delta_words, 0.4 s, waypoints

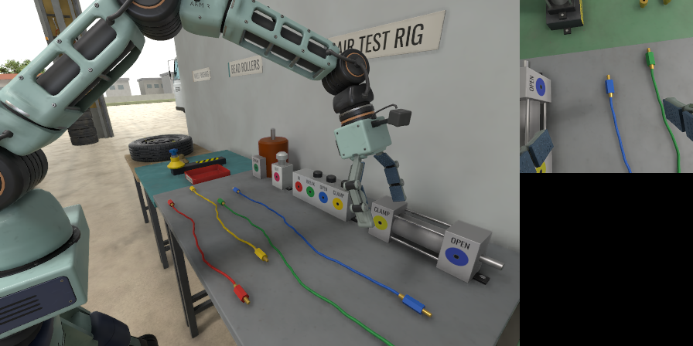R 232 241 407, 24 92 -32, -75 -3 -67, 138. Base. Camera 409, -2 34 94, 100 5 0

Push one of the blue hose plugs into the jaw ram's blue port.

R right 18 down 48 near 39 tipaway 2 cw 8 tipright 1
